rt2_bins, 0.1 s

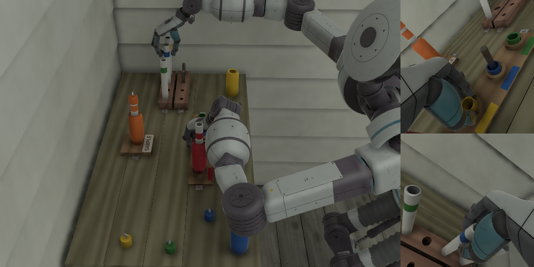R 854 -673 192, 0 0 -100, 100 1 0, 32, tips 21 32 153, 34 85 154, 9 83 154. L 690 -185 45, 0 1 -100, -87 49 0, 30, tips 21 -29 153, 34 -79 155, 9 -80 154. Base. Camera 626 1314 1240, 3 -80 -60, -100 -4 0

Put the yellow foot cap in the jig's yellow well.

0 128 128 120 128 128 128 200 128 129 128 128 127 128 128 127 128 128 128 129 128 128 128 183 127 130 128 128 126 128 128 126 128 128 128 128
